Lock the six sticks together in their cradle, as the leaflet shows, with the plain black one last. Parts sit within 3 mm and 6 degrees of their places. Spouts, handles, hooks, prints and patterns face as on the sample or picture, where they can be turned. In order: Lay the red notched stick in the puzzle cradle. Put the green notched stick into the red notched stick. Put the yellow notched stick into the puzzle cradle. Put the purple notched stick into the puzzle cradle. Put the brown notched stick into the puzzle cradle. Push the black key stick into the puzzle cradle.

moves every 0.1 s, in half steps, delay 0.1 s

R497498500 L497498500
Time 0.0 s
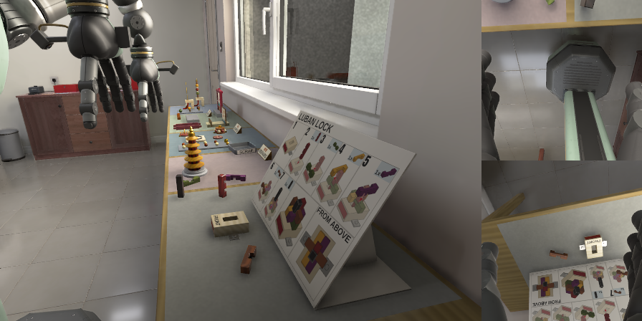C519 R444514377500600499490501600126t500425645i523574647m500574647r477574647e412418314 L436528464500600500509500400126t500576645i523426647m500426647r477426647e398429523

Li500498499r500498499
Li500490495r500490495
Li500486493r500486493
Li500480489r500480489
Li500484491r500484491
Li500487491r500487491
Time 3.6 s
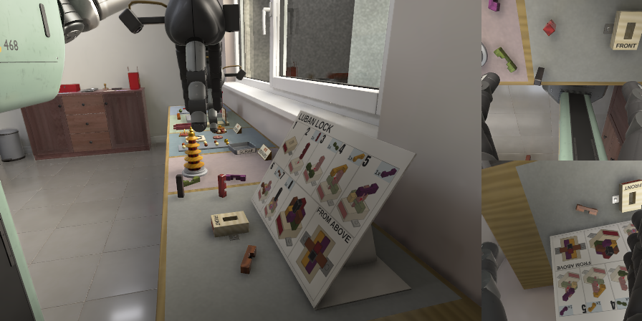C519 R488510354500600499491501600126t500425645i523574647m500574647r477574647e455418291 L484533445500600500517500402121t500571645i523398629m500431647r477398629e446432504

R449466426 L504576518501446499500t500491500m500511500
R445466416500500500500e428508425 L507584521501438499500t500492500m500511500
R444470415e415500432 L507586521500438500500t500494500m500511500
R445474422e421508440 L506578520499444499500t500494500m500511500
R455482435500500500500e441522452 L504564516500456497500t500494499m500511500
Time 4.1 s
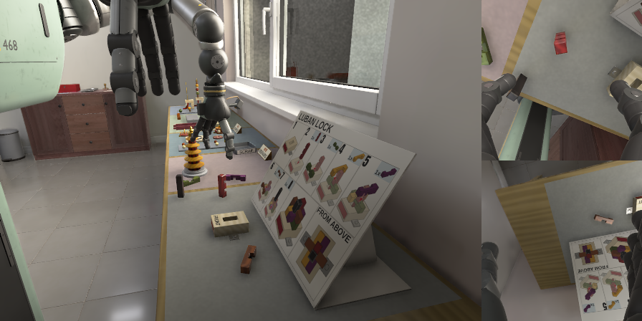C519 R474501333500600500492500600126t500425645i523574647m500574647r477574647e436418272 L486555451499600500564500423093t500559646i523398629m500448647r477398629e451446505

R465490448 L501554513501468499500t500493499m500511500
R477502466 L501538507501482499500t500492499m500511500
R486512483 L500526503500492500500t500491500m500512500
R493510493 L499512501500496500500t500491500m500512500
Lt500491500m500512500
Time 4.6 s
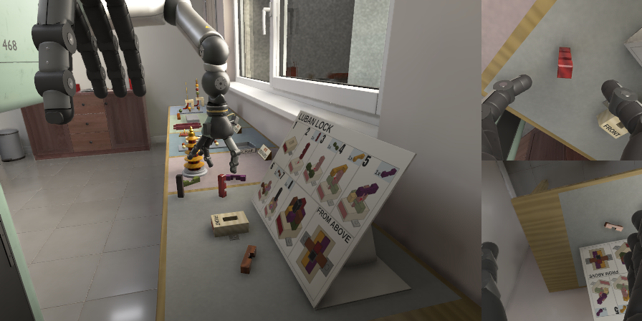C519 R468501323500600501491500600126t500425645i523574647m500574647r477574647e425425262 L487567453500600500580500439067t500549645i523398629m500464647r477398629e453455506

Lt500491500m500511500
Lt500491500m500506500
Lt500490500m500505500
Lt500489500
Lt500488500
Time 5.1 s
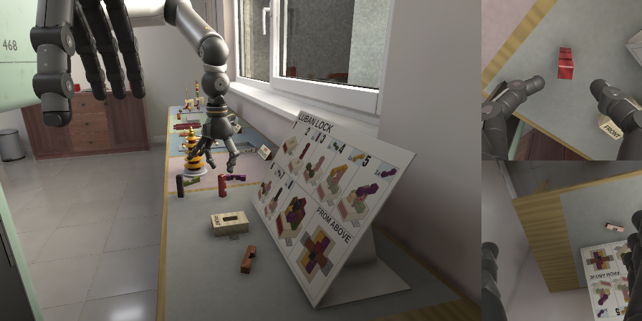C519 R468501323500600500491500600126t500425645i523574647m500574647r477574647e425425262 L487567453500600500580500440043t500537645i523398629m500476647r477398629e453455506

R496496501 Lt500498500m500504499
Lt500491498i500502502m500515495r500502502
Lt500498500i500500499m500499500r500500499
Lt500495500m500496501
hold
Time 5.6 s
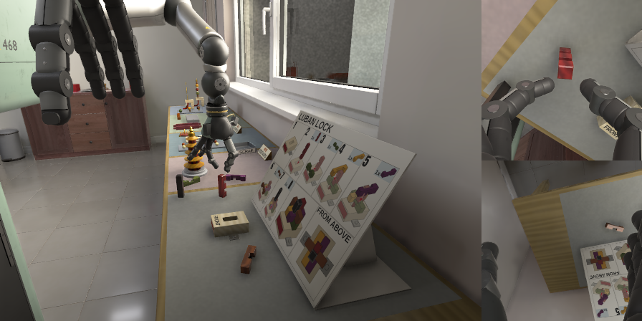C519 R467501323500600500492500600126t500425645i523574647m500574647r477574647e425425262 L487567453500600500580500440026t500527645i523399631m500483645r477399631e453455506

L500506500i500496496r500496496
L501520499t500498500i500496496r500496496
L503530497t500499500i500496496r500496496
L501534499
L497530500
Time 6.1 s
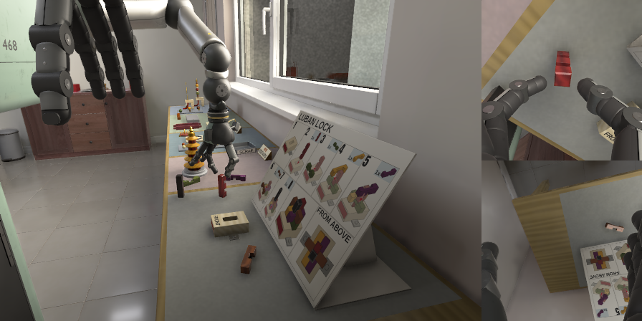C519 R467501323500600500491500600126t500425645i523574647m500574647r477574647e425425262 L488572452500600500580500440030t500525645i523401632m500477647r477401632e454458505

L497520500
L497510500i500496496r500496496
hold
L499500501
Li500496496r500496496
hold
Lt500496500m500504500
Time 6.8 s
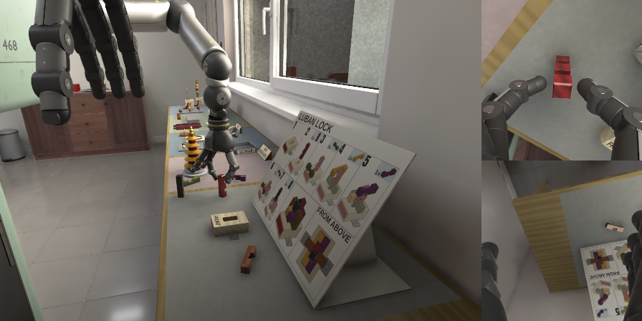C519 R467501323500600500491500600126t500425645i523574647m500574647r477574647e425425262 L488576452500600500580500440030t500525645i523402633m500477647r477402633e455461504

Lt500495500m500505500
Lt500495500m500505500
Lt500495500m500505500
Lt500495500m500505500
Lt500495500m500505500
Lt500495500m500505500
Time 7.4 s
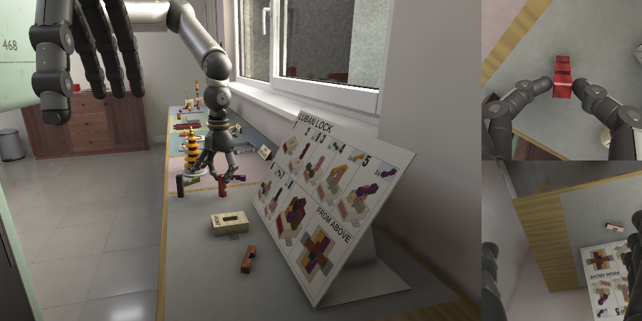C519 R467501323500600500491500600126t500425645i523574647m500574647r477574647e425425262 L488576452500600500580500440017t500519645i523402633m500484647r477402633e455461504

Lt500499499m500503499
L497500500t500496498i500497497m500508497r500497497
Lt500494497i500501501m500511495r500501501
Li500504503m500510496r500504503
Lt500493498i500505504m500510496r500505504
Li500506504r500506504
Li500506504r500506504
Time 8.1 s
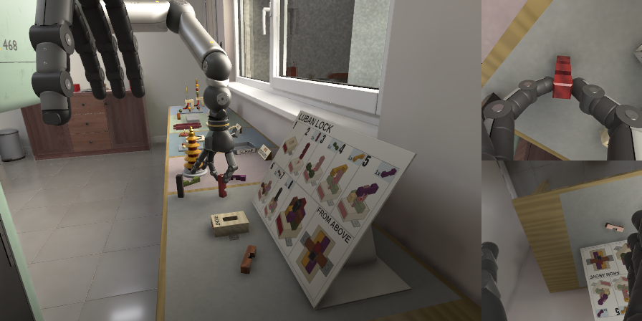C519 R467501323500600500491500600126t500425645i523574647m500574647r477574647e425425262 L488576452500600500580500440013t500517645i523406636m500486646r477406636e455461504

hold
Li500505503r500505503
hold
L500492497500494500500i500505503r500505503
L500482489499480499500
L504474476499464499500
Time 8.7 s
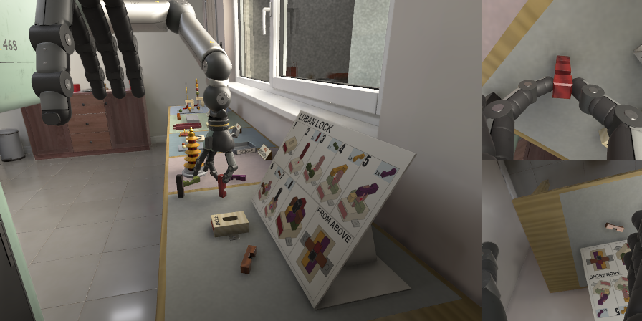C519 R467501323500600500491500600126t500425645i523574647m500574647r477574647e425425262 L488576452500600500581500441013t500517645i523414642m500486646r477414642e455461504

L507474467500450500500
L509478460500438500500
L510480453500428500500
L510480451500420500500
L510480451500416500500
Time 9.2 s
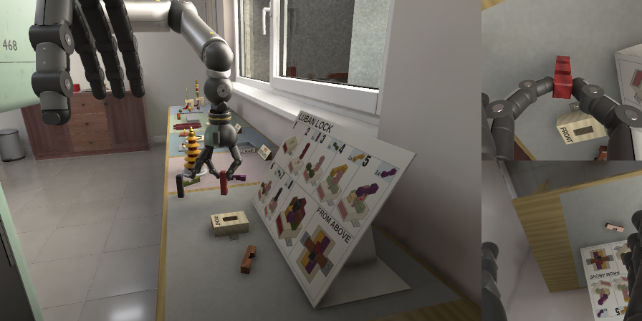C519 R467501323500600500491500600126t500425645i523574647m500574647r477574647e425425262 L490570443500600500599500487013t500517645i523416643m500486646r477416643e458462500

L509484452500414500500e521508468
L510484453499414499500e520506466
Re503496503 L510484453499414499500
L509488455500416500500e520510463
Re500502503 L507488453500414500500e521492453
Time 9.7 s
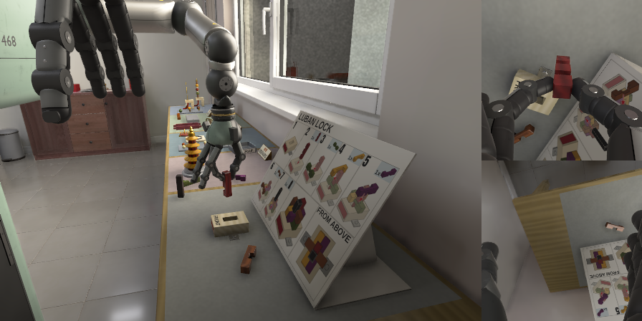C519 R467501323500600500492500600126t500425645i523574647m500574647r477574647e425424262 L493565429501600499578500563013t500517645i523416643m500486646r477416643e464464491

L511482449499414499500e520484452
L510488451500418500500e520484449
L510488453499424501500e517488449
L509490455499436499500e514484455
L507496459499446499500e511492460
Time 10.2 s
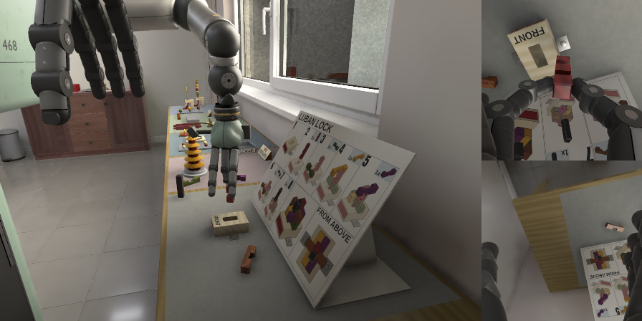C519 R467501322500600500491500600126t500425645i523574647m500574647r477574647e425425262 L496562415500600500512500599013t500517645i523416643m500486646r477416643e469461478

L507500467499460499500e509502469
L503508480500474500500
L500510492500486500500
hold
hold
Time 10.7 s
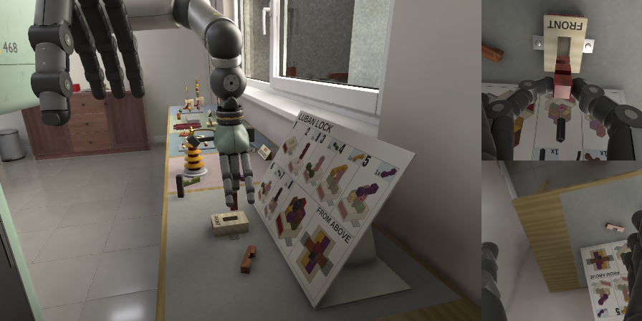C519 R467501322500600500491500600126t500425645i523574647m500574647r477574647e425425262 L498563407501600500478501598013t500517645i523416643m500486646r477416643e471462470

hold
hold
L497512503499500501500
L497524503
L499524504
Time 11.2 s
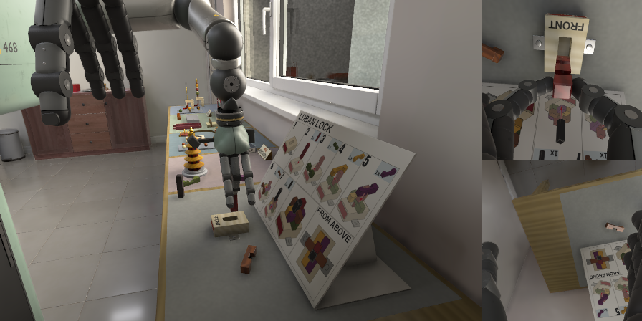C519 R467501322500600500491500600126t500425645i523574647m500574647r477574647e425425262 L497564407501600499478501598013t500517645i523416643m500486646r477416643e471463471

L499516504
L497514503497500500500
L496514501
L499516501
L499518501
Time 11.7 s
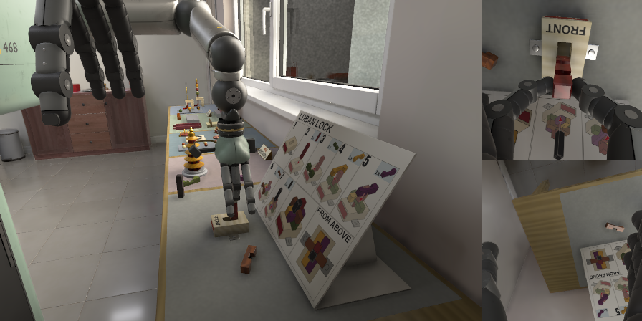C519 R467501323500600500491500600126t500425645i523574647m500574647r477574647e425425262 L497570408500600498478502597013t500517645i523416643m500486646r477416643e471466471

L499516501
L499510501
hold
hold
hold
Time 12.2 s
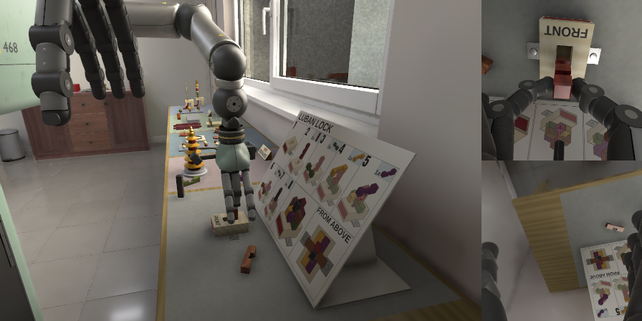C519 R467501323500600500491500600126t500425645i523574647m500574647r477574647e425425262 L498574408500600498478502597013t500517645i523416643m500486646r477416643e471469470

L499500501
Lt500503500i500498499m500498500r500498499
Lt500502499i500495497r500495497
Lt500502499
Lt500503499i500496497m500498499r500496497
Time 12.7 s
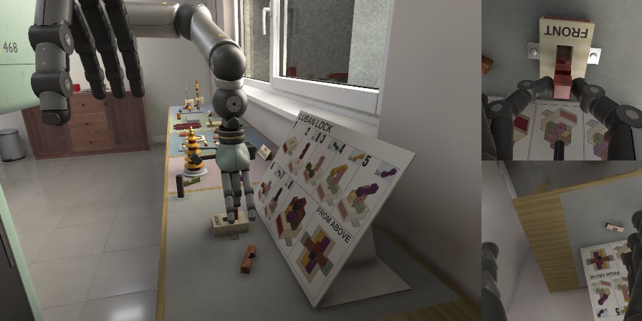C519 R467501323500600500491500600126t500425645i523574647m500574647r477574647e425425262 L498574408500600498478502597016t500518645i523415642m500484647r477415642e471469470

Lt500504500i500496497r500496497
Lt500505501i500496497r500496497
Lt500506501i500496497m500497500r500496497
Li500496497m500496501r500496497
Li500496497r500496497
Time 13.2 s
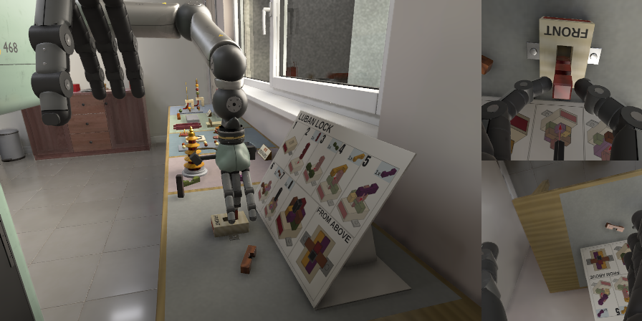C519 R467501323500600500491500600126t500425645i523574647m500574647r477574647e425425262 L498574408500600498478502597022t500523645i523409638m500482646r477409638e471469470

Li500496497m500496500r500496497
Li500496497m500497500r500496497
Li500496497m500497500r500496497
Li500496497m500497500r500496497
Li500496497r500496497
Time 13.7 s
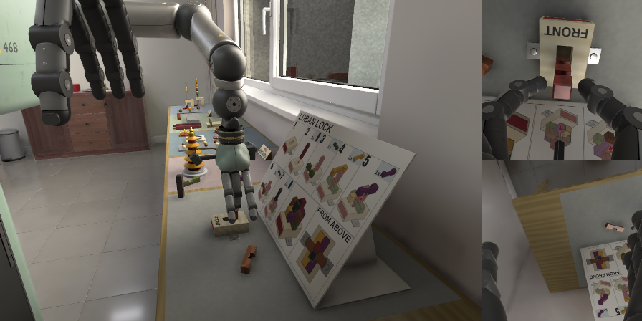C519 R467501323500600500491500600126t500425645i523574647m500574647r477574647e425425262 L498574408500600498478502597031t500526645i523402633m500477646r477402633e471469470

Li500496497r500496497
L497498503i500496497r500496497
Li500498498r500498498
Li500499499r500499499
Li500499499r500499499
Li500498499r500498499
hold
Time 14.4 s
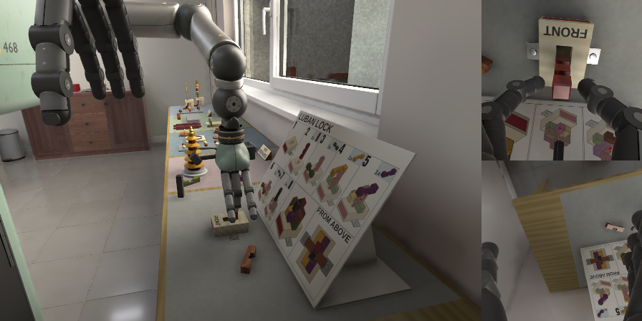C519 R467501323500600500491500600126t500425645i523574647m500574647r477574647e425425262 L497574408500600498478502597032t500526645i523399631m500475646r477399631e471469471

L496488504500502500500t500504500m500496500
L494470508500506500500t500508500m500493500
L487456521501512499500t500511500m500490500
L477450540501516499500t500512500m500489500
L463454562500522500500t500513500m500488500e479460558
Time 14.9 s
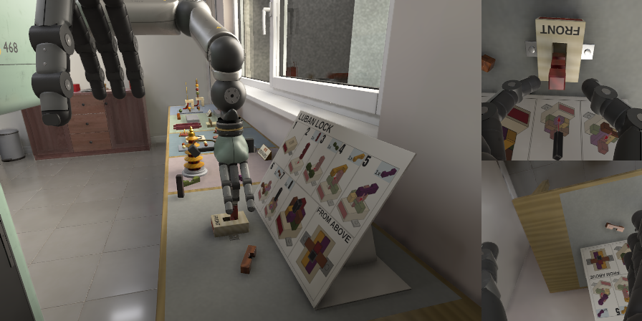C519 R467501322500600500491500600126t500425645i523574647m500574647r477574647e425425262 L496568410500600498483502598044t500531645i523398629m500470646r477398629e470465473

R497498503 L452464582499530501500t500513500m500488500
L445476595500536500500t500513500m500488500
L440486602501540501500t500510500m500490500
L440492602501542501500t500507500m500494500
L440498602500544500500e435486585
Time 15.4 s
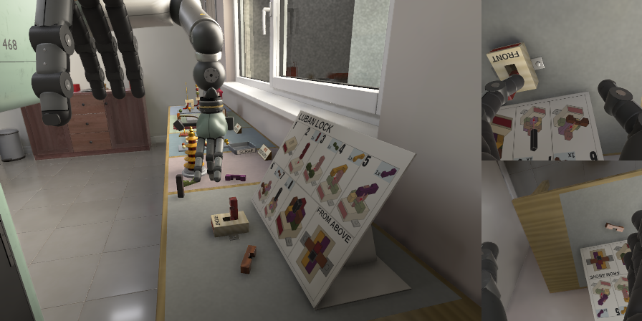C519 R467501323500600500491500600126t500425645i523574647m500574647r477574647e425425262 L484560432500600499512501599077t500548645i523397629m500453646r477397629e460457496

L439500600500544500500
L439502600501542501500
L440510602501542501500
L444522597501540501500
L447536589500538500500
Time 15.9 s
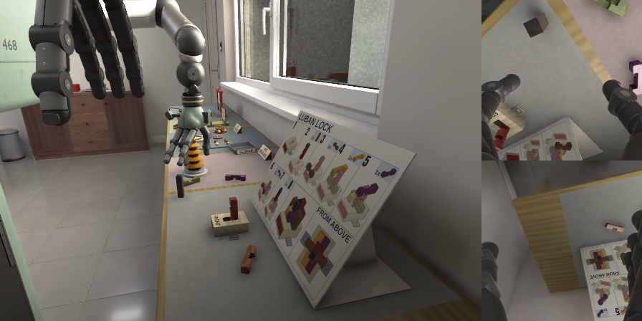C519 R467501323500600500491500600126t500425645i523574647m500574647r477574647e425425262 L468561460500600499551501586083t500551645i523397629m500450646r477397629e438456520

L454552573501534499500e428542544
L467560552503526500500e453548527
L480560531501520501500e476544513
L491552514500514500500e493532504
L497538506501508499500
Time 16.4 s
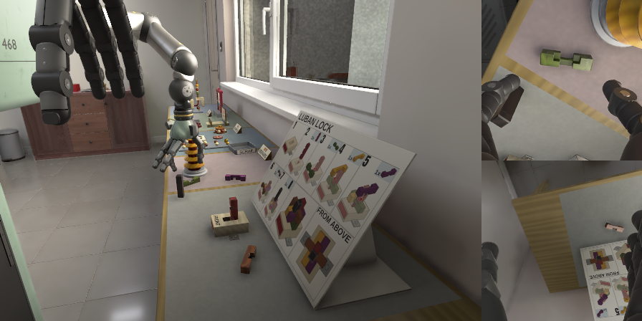C519 R467501323500600500491500600126t500425645i523574647m500574647r477574647e425425262 L458575478499600500573501569083t500551645i523397629m500450646r477397629e421467531

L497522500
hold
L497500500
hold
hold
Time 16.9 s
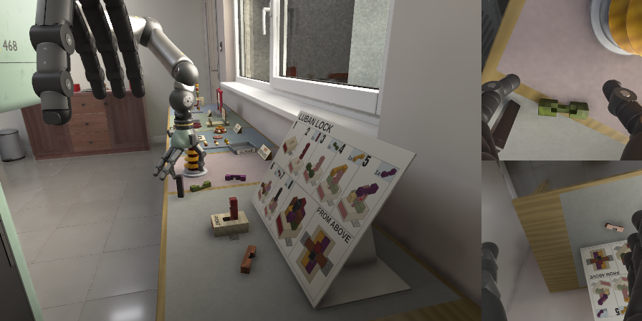C519 R467501323500600500491500600126t500425645i523574647m500574647r477574647e425425262 L458581479500600500575500566083t500551645i523397629m500450646r477397629e422469530

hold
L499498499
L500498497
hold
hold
